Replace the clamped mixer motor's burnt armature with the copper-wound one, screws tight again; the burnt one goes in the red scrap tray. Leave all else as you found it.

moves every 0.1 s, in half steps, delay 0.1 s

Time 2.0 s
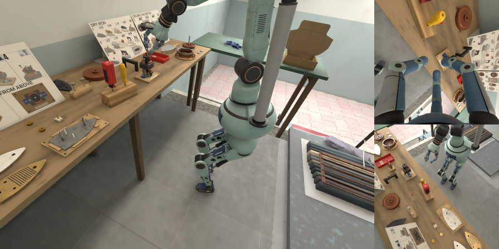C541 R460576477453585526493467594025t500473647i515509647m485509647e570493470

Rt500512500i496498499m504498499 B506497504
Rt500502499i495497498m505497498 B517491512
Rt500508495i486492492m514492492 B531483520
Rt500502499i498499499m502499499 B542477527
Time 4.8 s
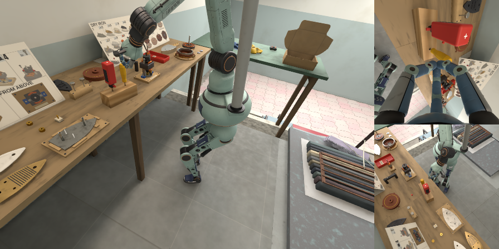C541 R433593455455582537466447577000t500492647i506504647m494504647e524498479

R494574431523482508500
R486574444517480510500
R480568460512480511500
R482550481508486512500
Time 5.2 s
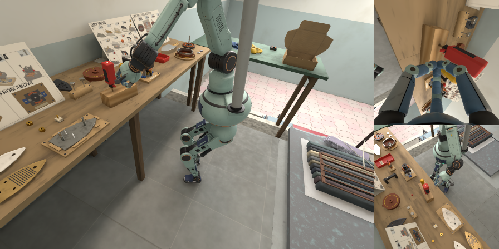C541 R431609442445572542460433563000t500493647i506504647m494504647e512506464

R485530493504490509500
R490512500
hold
hold
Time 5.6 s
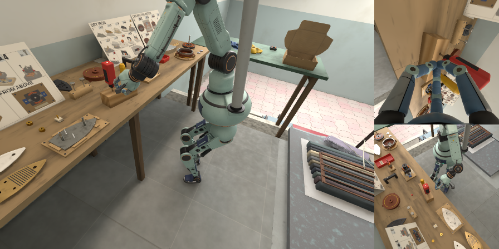C541 R428615440439568541460429558000t500493647i506504647m494504647e508510459

hold
R495506511500502500500
R486510519500504500500
R482514523500506500500
R480514524i494497497m506497497
